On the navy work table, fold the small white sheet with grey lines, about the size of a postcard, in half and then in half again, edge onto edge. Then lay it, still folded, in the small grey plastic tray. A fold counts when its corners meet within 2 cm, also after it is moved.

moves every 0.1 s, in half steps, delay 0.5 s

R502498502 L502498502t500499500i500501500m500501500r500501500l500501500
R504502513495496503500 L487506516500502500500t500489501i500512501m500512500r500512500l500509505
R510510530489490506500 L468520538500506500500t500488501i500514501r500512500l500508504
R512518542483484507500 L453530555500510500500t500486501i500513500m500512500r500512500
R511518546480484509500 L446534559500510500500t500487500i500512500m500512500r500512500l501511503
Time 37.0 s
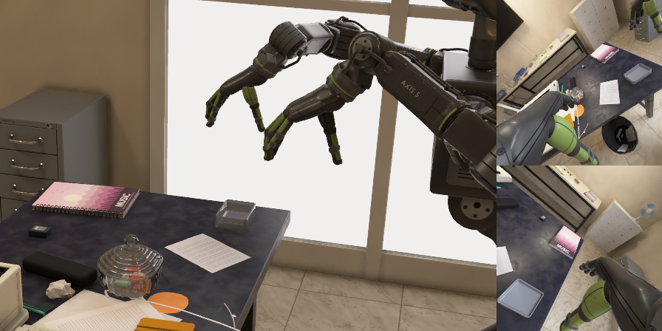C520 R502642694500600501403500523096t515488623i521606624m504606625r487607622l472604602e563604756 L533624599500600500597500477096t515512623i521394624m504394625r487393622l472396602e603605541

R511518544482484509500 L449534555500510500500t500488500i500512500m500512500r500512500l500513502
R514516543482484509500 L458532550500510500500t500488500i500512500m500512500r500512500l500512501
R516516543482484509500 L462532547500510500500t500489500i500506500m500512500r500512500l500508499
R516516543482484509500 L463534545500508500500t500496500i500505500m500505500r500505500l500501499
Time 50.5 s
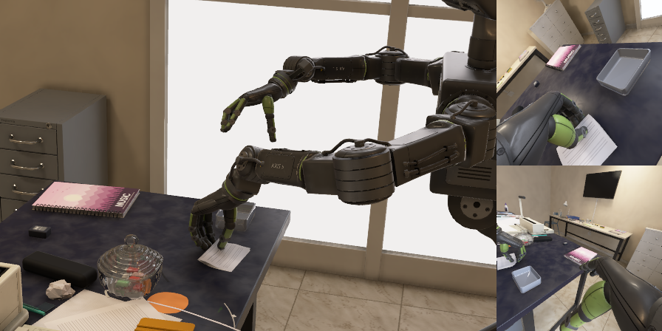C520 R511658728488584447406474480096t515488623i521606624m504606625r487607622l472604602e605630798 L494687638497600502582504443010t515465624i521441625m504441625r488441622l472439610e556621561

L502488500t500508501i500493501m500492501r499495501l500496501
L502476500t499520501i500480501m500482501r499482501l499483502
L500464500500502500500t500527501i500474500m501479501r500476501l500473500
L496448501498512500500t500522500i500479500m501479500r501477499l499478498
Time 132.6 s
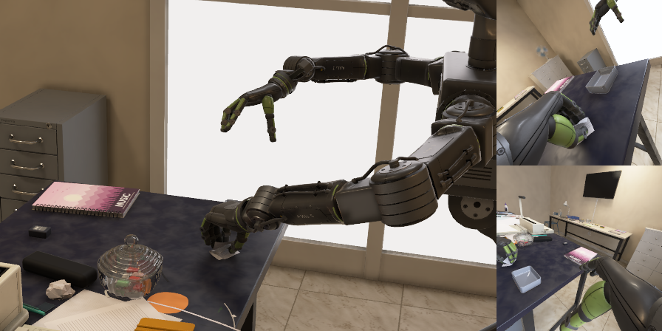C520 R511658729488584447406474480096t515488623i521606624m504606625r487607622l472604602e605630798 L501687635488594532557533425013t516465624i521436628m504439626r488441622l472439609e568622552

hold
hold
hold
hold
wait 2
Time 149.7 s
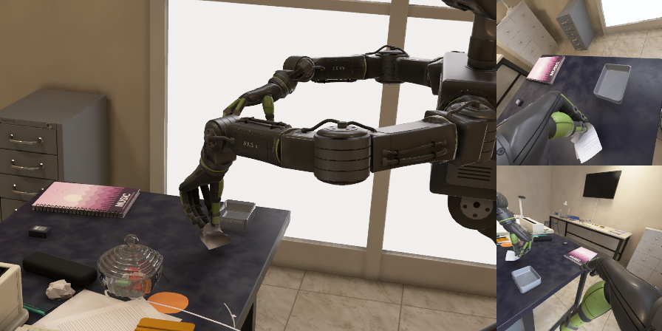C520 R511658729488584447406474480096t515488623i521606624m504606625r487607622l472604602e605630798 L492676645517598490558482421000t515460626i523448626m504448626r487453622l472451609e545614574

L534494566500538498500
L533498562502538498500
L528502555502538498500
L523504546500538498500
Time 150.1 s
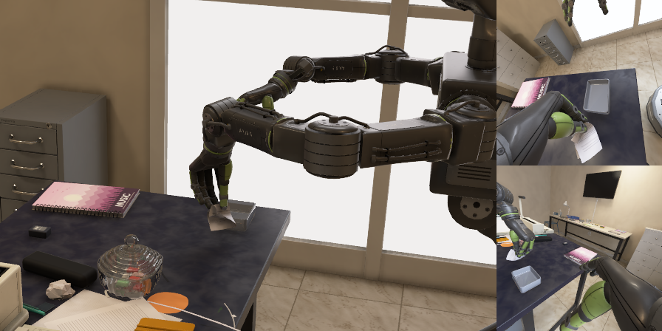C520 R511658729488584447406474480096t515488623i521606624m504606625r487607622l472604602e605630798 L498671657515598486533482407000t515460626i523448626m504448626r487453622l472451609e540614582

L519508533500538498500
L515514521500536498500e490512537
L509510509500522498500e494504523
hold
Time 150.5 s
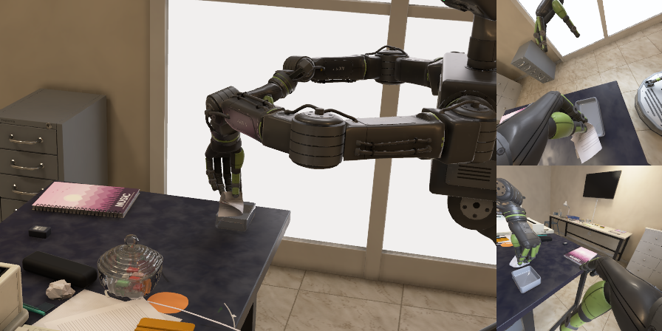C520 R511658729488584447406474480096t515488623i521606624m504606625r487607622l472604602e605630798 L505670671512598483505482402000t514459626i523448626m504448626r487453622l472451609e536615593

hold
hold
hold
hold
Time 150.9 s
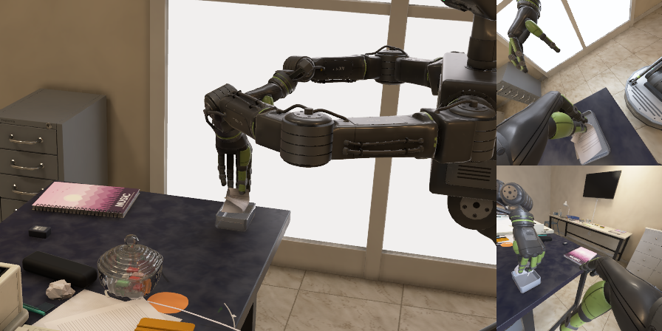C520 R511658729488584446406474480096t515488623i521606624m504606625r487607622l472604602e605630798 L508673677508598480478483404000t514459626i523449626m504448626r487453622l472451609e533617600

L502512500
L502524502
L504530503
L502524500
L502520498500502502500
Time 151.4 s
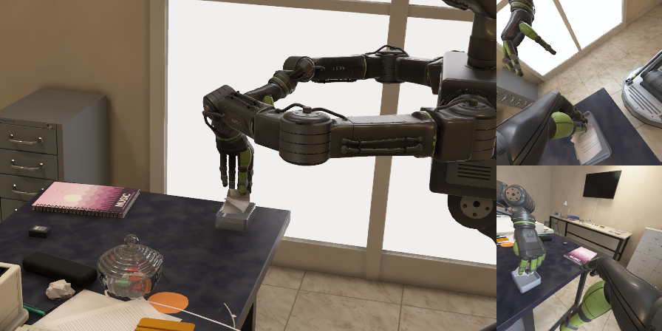C520 R511658729488584447406474480096t515488623i521606624m504606625r487607622l472604602e605630798 L508673678508598480478483404000t514459626i523449626m504448626r487453622l472451609e533617600

L502514498
L502506500
hold
hold
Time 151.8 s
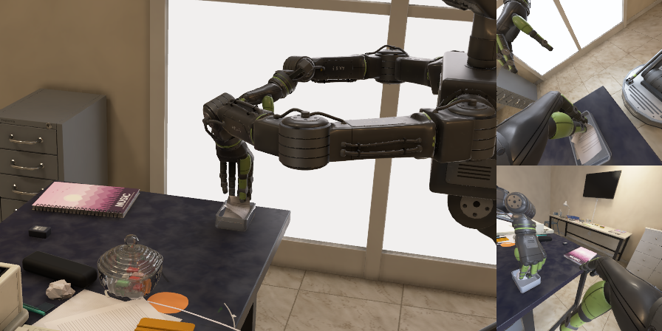C520 R511658729488584447406474480096t515488623i521606624m504606625r487607622l472604602e605630798 L508679678508598480478483404000t514459626i523449626m504448626r487453622l472451609e533620601

hold
Lt503478492i497509496m500505497r500498500l500499500
Lt502491496i498500499m500498498r500493500l499492501
Lt501510500i498491500m500490500r500485501l499485501
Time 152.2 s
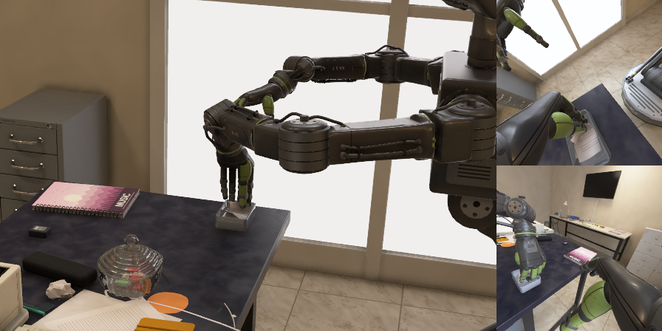C520 R511658729488584447406474480096t515488623i521606624m504606625r487607622l472604602e605630798 L508681678507598480477482404000t514459626i523449626m504448626r487453622l472451609e533621601

Lt502511499i499487500m501489500r500483501l500483500
Lt503513499i499486499m500490500r500489500l501490499
Lt501507499i500492499r500495499l501495499
Li500498500
hold
Lt499500500i500501500
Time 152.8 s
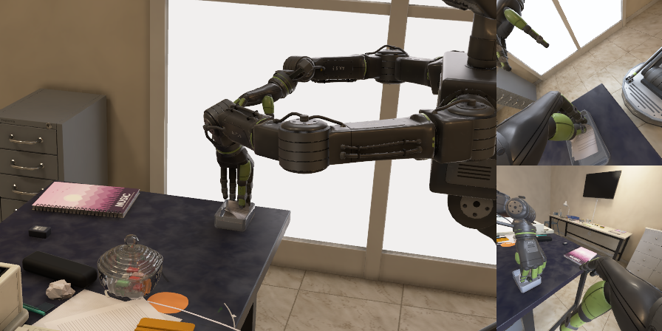C520 R511658729488584447406474480096t515488623i521606624m504606625r487607622l472604602e605630798 L508681678508598480477482404009t514465625i521442626m504439626r487440622l471437610e533621601

hold
hold
L500496498
L500494498
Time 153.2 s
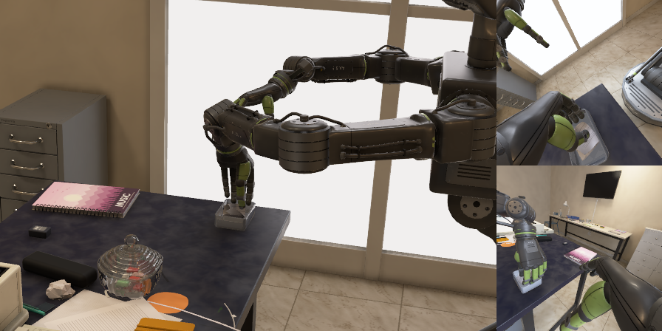C520 R511658729488584447406474480096t515488623i521606624m504606625r487607622l472604602e605630798 L508681678507598480477482404022t515472624i521435625m504435625r487435621l472433609e533621601

L502490498
L502486498m500501500
L502478498
L501468496
L499456494
L497448493e503474496
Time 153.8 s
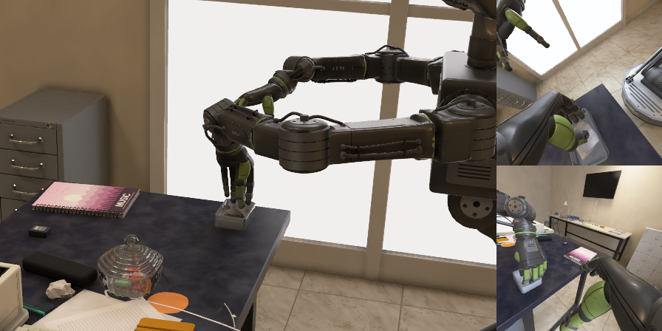C520 R511658729488584447406474480096t515488623i521606624m504606625r487607622l472604602e605630798 L508680678508598480477482404022t515472624i521435625m504434625r487435621l472433609e533621601

L495444493e500470502
L495454495e499480504
Le499492504
L500492498
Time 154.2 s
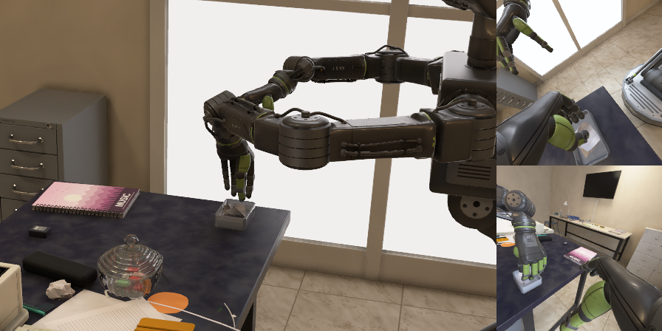C520 R511658729488584446406474480096t515488623i521606624m504606625r487607622l472604602e605630798 L508674678507598480477482404021t515472624i521435625m504435625r487435621l472433609e533618601

hold
hold
L485484477
L467472452
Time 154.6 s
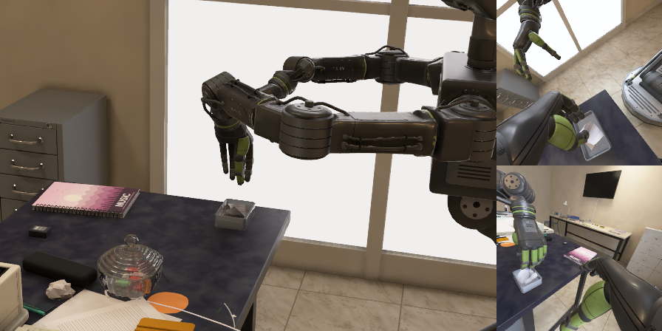C520 R511658729488584446406474480096t515488623i521606624m504606625r487607622l472604602e605630798 L507665677507598480477482404021t515472624i521435625m504435625r487435621l472433609e533614600

L448472429
L438482416
L436490413e506496485
L444494418e501496494
L459494437500500500500e500498498
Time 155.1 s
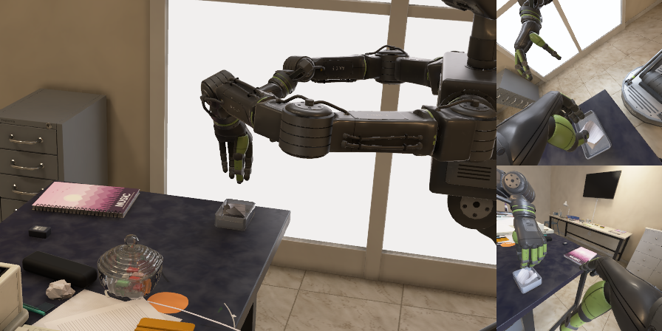C520 R511658729488584446406474480096t515488623i521606624m504606625r487607622l472604602e605630798 L504663674507598480477482404021t515472624i521435625m504435625r487435621l472433609e534613599

L476498462
L491500482
hold
hold
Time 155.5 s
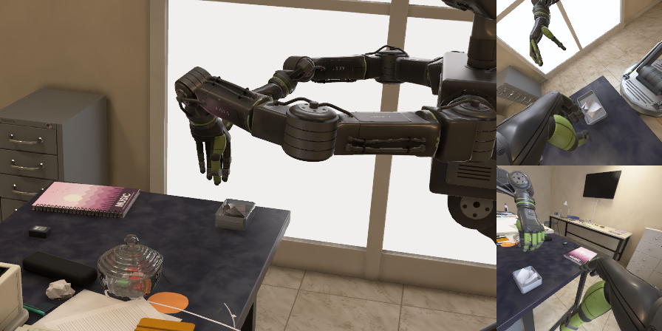C520 R511658729488584447406474480096t515488623i521606624m504606625r487607622l472604602e605630798 L491660657507598481477483404021t515472624i521435625m504435625r487435621l472433609e535613595

hold
L520500527505490509500t501497500i500502500m500501500r500503500l500504500
L538504554511484518500t501489497i500506498m500503499
L544506557511484518500t501495499i500502500m500501500
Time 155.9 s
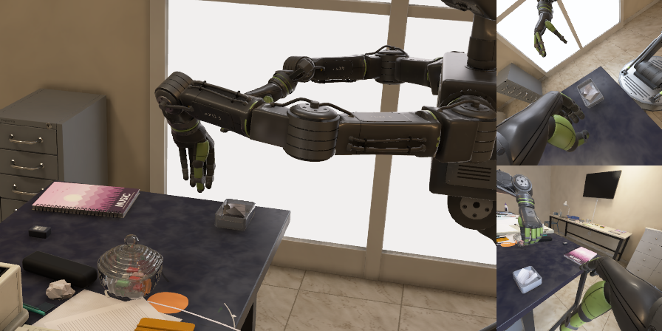C520 R511658729488584447406474480096t515488623i521606624m504606625r487607622l472604602e605630798 L486660649508598481477483404021t515472624i521435625m504435625r487435621l472433609e535613595

L539510551510488514500t501489497i500505499m500503499
L533512548508490511500t500502500i500499500m501500500e506500487
L533516548508488511500t500495499i500503499m500502500
L541528559510484516500t499504501i500499500m500499500
L550544568513482520500t500496500i500503500m500501500
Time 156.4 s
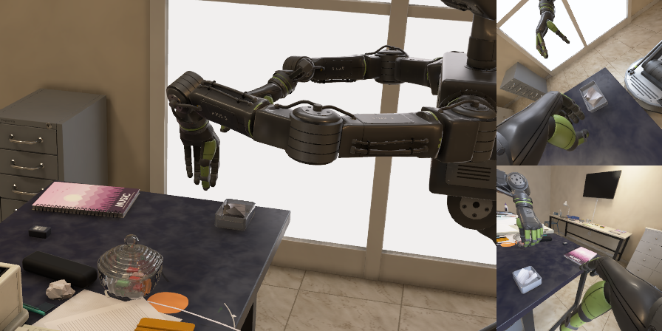C520 R511658729488584447406474480096t515488623i521606624m504606625r487607622l472604602e605630798 L491661657501599486485486402012t516466623i521439624m504437625r487437621l472436609e537613588

L544550557513484518500t501492498i500505499m500503499
L529544535512488516500t501493498i500504499m500503499
L514526514t499508502i500496501m500499501
L506508503504498503500
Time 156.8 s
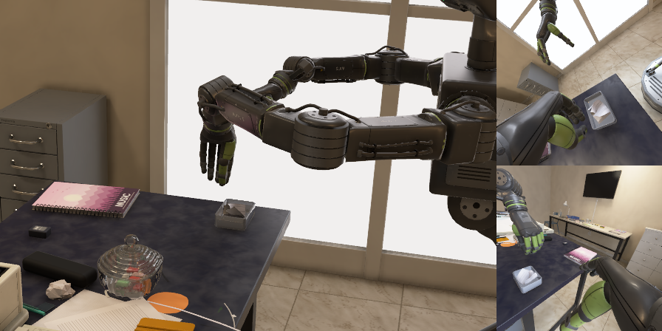C520 R511658729488584447406474480096t515488623i521606624m504606625r487607622l472604602e605630798 L498665668493599491496491401007t516462622i521441624m504438625r487438621l472436609e538614586

Lm500498501
hold
L500500498
L502512498499500508500
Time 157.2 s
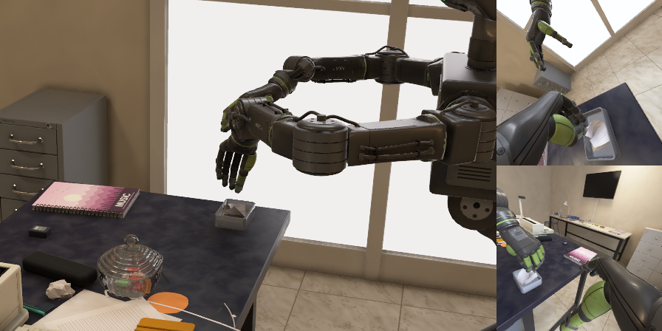C520 R511658729488584447406474480096t515488623i521606624m504606625r487607622l472604602e605630798 L505675679481598498507499400002t516458622i521443624m504440624r487438621l472436609e538617586

L504524499500500514500e498500500
L504528499500500514500e500504500
L504526499500500512500
L504520499
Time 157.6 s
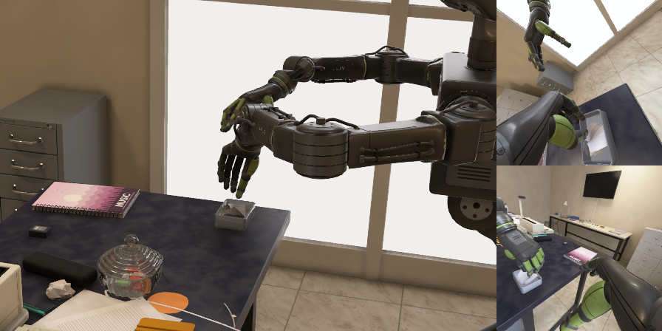C520 R511658729488584447406474480096t515488623i521606624m504606625r487607622l472604602e605630798 L505675679481598498507500400013t515467624i521439625m504438625r487438621l472436609e538618585

L502510498
L502506498
hold
L502498500
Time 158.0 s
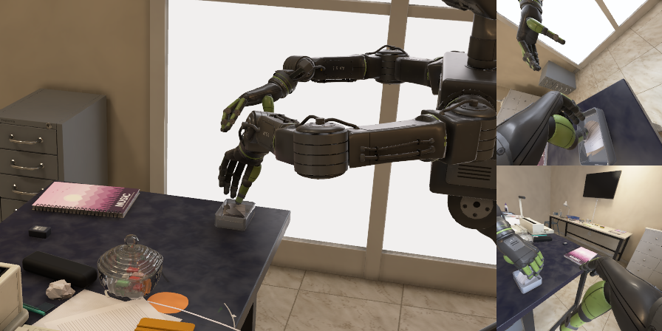C520 R511658729488584447406474480096t515488623i521606624m504606625r487607622l472604602e605630798 L505680679473596498508500400013t515467624i521439625m504438625r487438621l472436609e539619585

hold
Lt500496500i500504500m500505500r500505500l500505500
hold
Lt500496500i500504500m500505500r500505500l500505500
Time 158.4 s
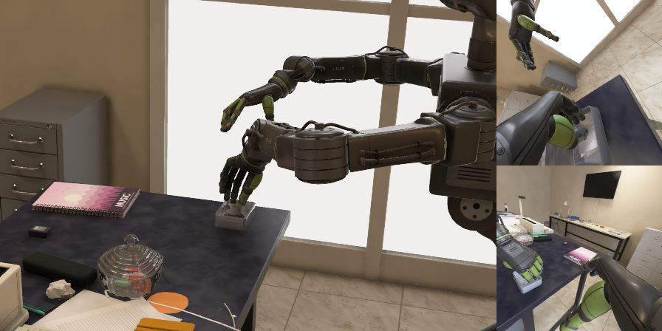C520 R511658729488584447406474480096t515488623i521606624m504606625r487607622l472604602e605630798 L506683679471596498508500400013t515467624i521439625m504438625r487438621l472436609e539620585

Lt500496500i500504500m500505500r500505500l500505500
Li500504500m500505500r500505500l500505500
Lt500496500i500504500m500505500r500505500l501506500
Lt500496500i500505500m500505500r500505500l501506500
Lt500495500i500505500m500505500r500505500
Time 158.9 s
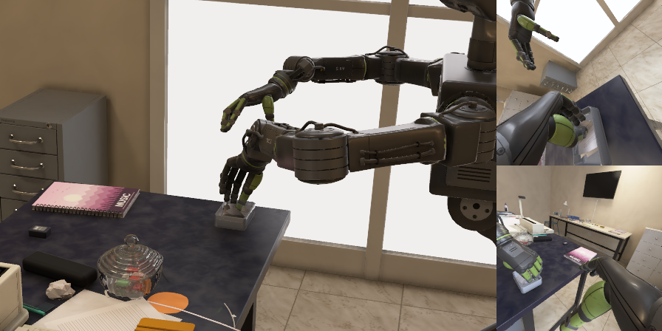C520 R511658729488584447406474480096t515488623i521606624m504606625r487607622l472604602e605630798 L506683679471596498508500400006t515464624i521443625m504443625r487442621l472441609e539620585

Lt500494500i500506499m500505500r500505500l500503500
Li500506498
Lt501489497i499507498m500504498
Lt501482493i499510496m501506496
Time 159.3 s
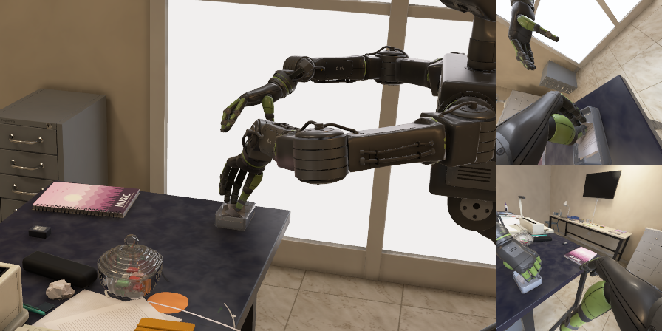C520 R511658729488584447406474480096t515488623i521606624m504606625r487607622l472604602e605630798 L506683679471596498508500400000t515461625i521446626m504449626r487449622l472448609e539620585

Lt502477491i498513495m501508495
Lm501508496
hold
hold
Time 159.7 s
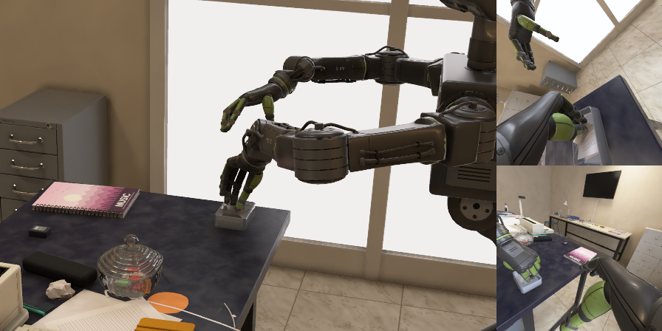C520 R511658729488584447406474480096t515488623i521606624m504606625r487607622l472604602e605630798 L506683679471596498508500400000t515461626i522448626m504450627r487453622l472451609e539620585

R510500502 L500490498500500502500
R517504505 L500480498
R527510508 L502470500500494500500
R535512509 L502464500498486498500
R543516513 L495462503498472498500
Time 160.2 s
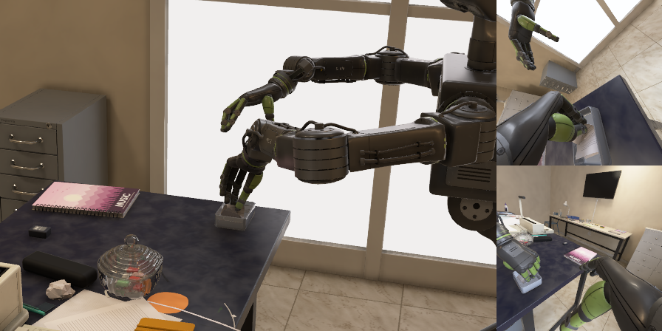C520 R511658729488584447406474480096t515488623i521606624m504606625r487607622l472604602e605630798 L506683679471596498508500400000t514461626i520449626m504451627r487454622l472451609e539620585

R546518515 L489466504498458498500
R546518515 L483472505499444496500
R547518513 L479476505501430496500
R539516512 L477482507501420494500e482484554
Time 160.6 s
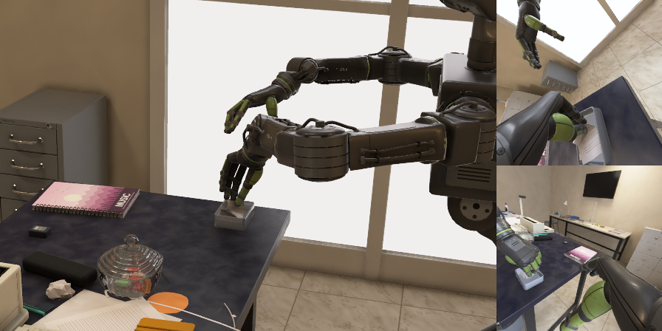C520 R516660730488584447406474480096t515488623i521606624m504606625r487607622l472604602e610631800 L506677679471596496512499401000t514461626i520449626m504451627r487454622l472451609e539617585

R531512509e531488507 L475488506501416494500
R521506505 L473492506503416494500
R512502502 L473496504505416495500
R506502499 L475500502505416495500
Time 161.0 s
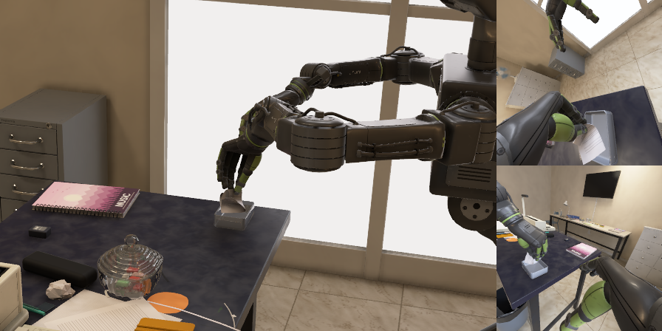C520 R524664734488584447406474480096t515488623i521606624m504606625r487607622l472604602e620630803 L503672680477596486544497410000t514461626i520449626m504451627r487454622l472451609e536615591

L475498502505416497500
L476498500507416497500
L476500500506416499500e497510570
Re500500500 L478502501506416499500e501508571
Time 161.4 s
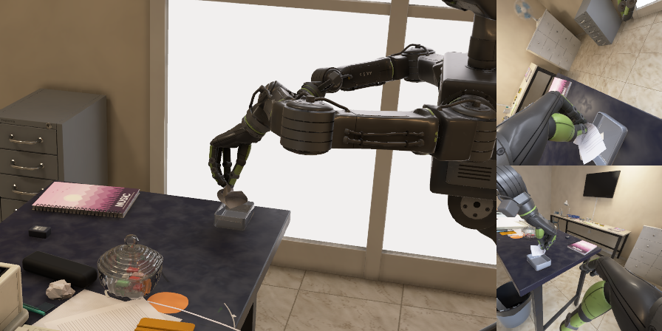C520 R530667736488584446406474480096t515488623i521606624m504606625r487607622l472604602e625628803 L498670681493597478587495451000t515461626i520448626m504451627r487454622l472451609e532613605

L477502503508416499500e503512569
L478504501508416501500e506516566
L480500501508416503500e512510567
L484508500508422503500
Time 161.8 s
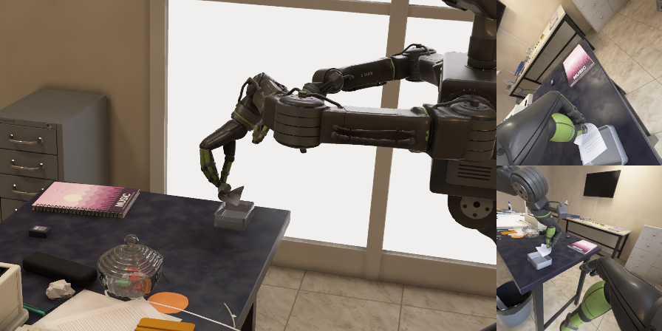C520 R530667736488584446406474480096t515488623i521606624m504606625r487607622l472604602e625628803 L492670682510598483599492512000t515461626i520448626m504451627r487454622l472451609e531615620

L488508498505430505500
L496512497503442505500
L501516496503454505500
L503522496504470503500
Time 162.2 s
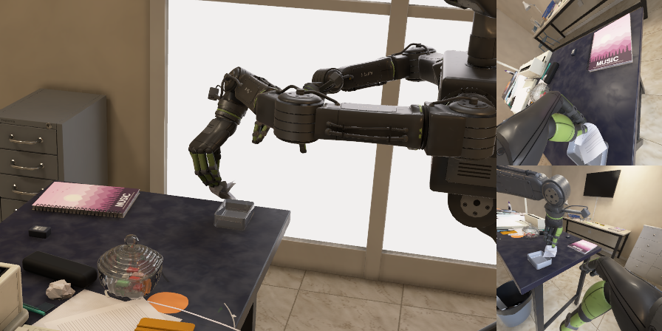C520 R530667736488584446406474480096t515488623i521606624m504606625r487607622l472604602e625628803 L488671683517599497573489567000t515461626i520448626m504451627r487454622l472451609e533618634

L503526496502484502500
L502528498
L500524498
L500518498500500500500
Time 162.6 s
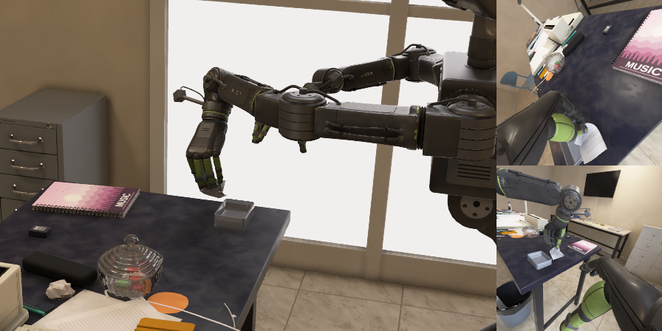C520 R530667736488584446406474480096t515488623i521606624m504606625r487607622l472604602e625629803 L485674684513599509533487593000t515461626i520448626m504451627r487454622l472451609e535621644

L503512496
L502504498
hold
hold
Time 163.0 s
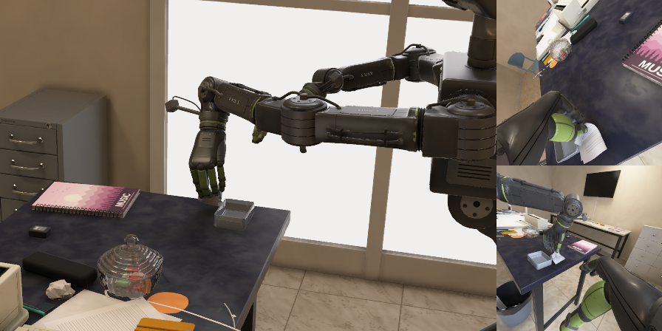C520 R530667736488584446406474480096t515488623i521606624m504606625r487607622l472604602e625629803 L485680684511599511523487596000t515461626i520448626m504451627r487454622l472451609e536624645

hold
hold
hold
R501498496
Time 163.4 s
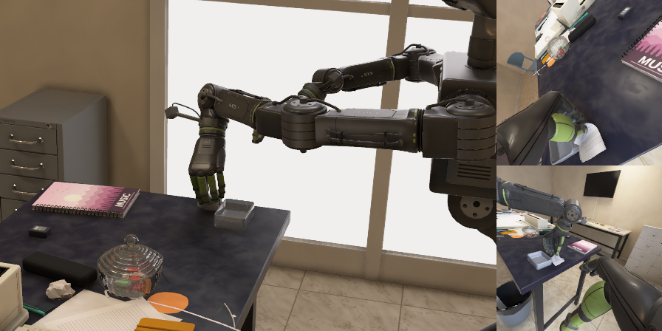C520 R530667736488584446406474480096t515488623i521606624m504606625r487607622l472604602e625629803 L485683684511599511523487597000t515461626i520448626m504451627r487454622l472451609e536625646

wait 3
L499500494t501480493i500511496m501505497r500498500l500498500
L495500493t501492496i500502499m500497498r500493500l499495500
Lt500505498i500496498m500491498r499487500l499486500
Lt499510499i499493498m500486499r500486500l500488500
Lt500511499i500488499m500487500r501490500l500491500
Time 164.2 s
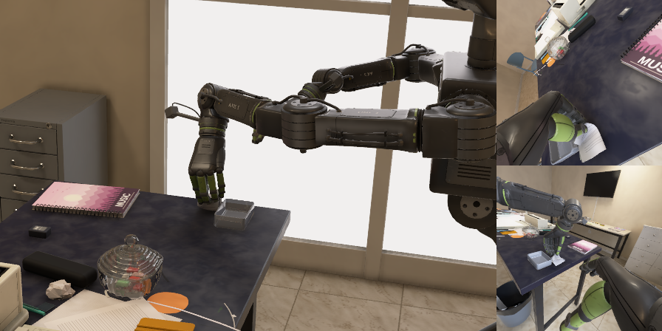C520 R530667736488584446406474480096t515488623i521606624m504606625r487607622l472604602e625629803 L485682684511599511523487596000t515461626i520448626m504451627r487454622l472451609e536625646

L503496496t500507501i500490501m500493501r501494500l501494500
L501492496t500502500i500495501
L500488498
L502482498i500501500
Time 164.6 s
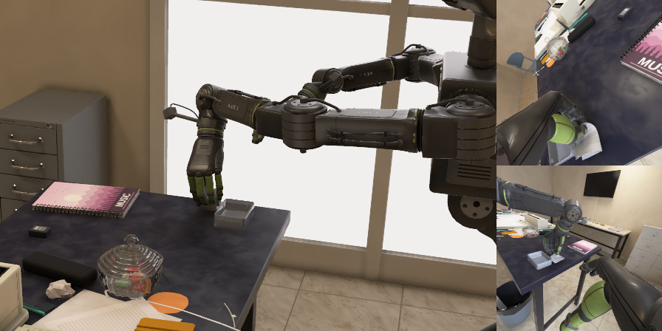C520 R530667736488584446406474480096t515488623i521606624m504606625r487607622l472604602e625629803 L484683683511599511523487597005t515464624i521445624m504443625r487442621l472440609e536625646

L502474498
L503464496
L503458496
L503456496
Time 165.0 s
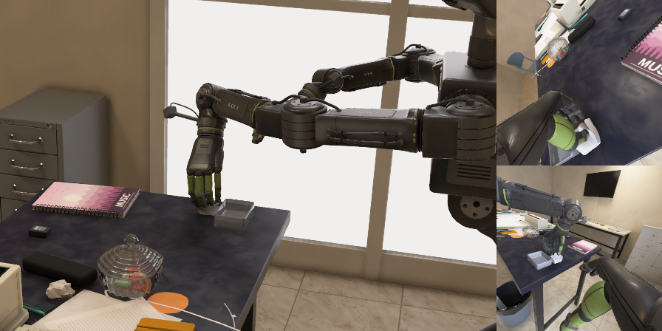C520 R530667735488584446406474480096t515488623i521606624m504606625r487607622l472604602e625629803 L484682683511599511523487596020t515470624i521435625m504436626r488436621l472434609e536625646

L503460496
L500476498
L500490498
hold
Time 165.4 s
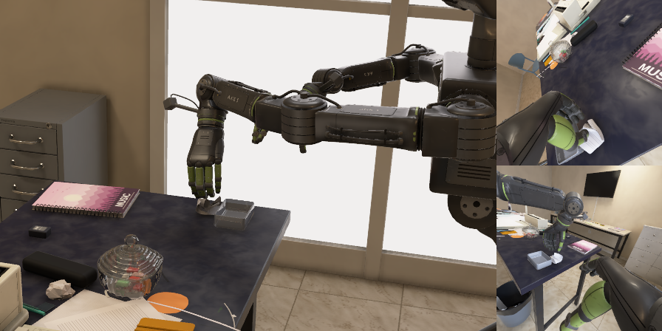C520 R530667736488584446406474480096t515488623i521606624m504606625r487607622l472604602e625629803 L484674683511599511523487596019t515470624i521436625m504436626r488436621l473434609e536622645

hold
hold
hold
L503500496
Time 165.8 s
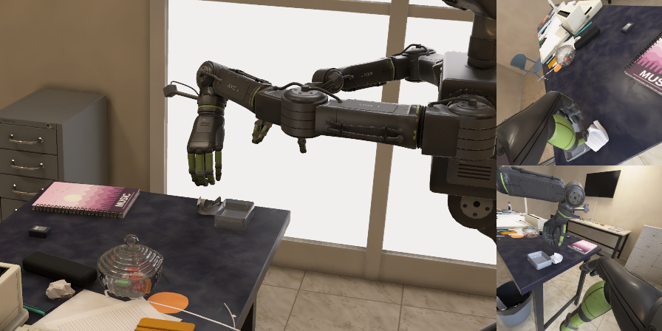C520 R530667736488584446406474480096t515488623i521606624m504606625r487607622l472604602e625629803 L484670683511599511523487597019t515470624i521436625m504436626r488436621l473434609e536619645

Le500494498
L503498496
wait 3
Rt500511501i500489501m500488500r500488500l500491504 L505494491500508502500
Re500500500 L509490481499518506500e485490451
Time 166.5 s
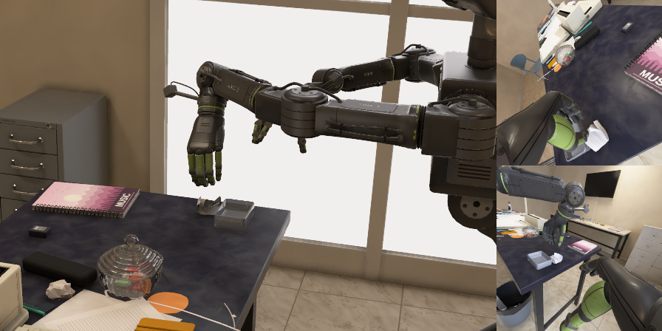C520 R530667736488584446406474480096t515488623i521606624m504606625r487607622l472604602e625629803 L484670683511599511523487596019t515470624i521436625m504436626r488436621l473434609e535618645

Rt500514501i500487500m500488500r500489500l500493503 L515484470498532510500e482472422
Rt500506500i500497500m500499500r500495500l500496502 L525482459498544514500e483462402
Rt500509501i500496501m500497500r500493500l501494503 L530482450495554517500
Rt500503500i500496500m500496500r500497500 L535482447495560517500
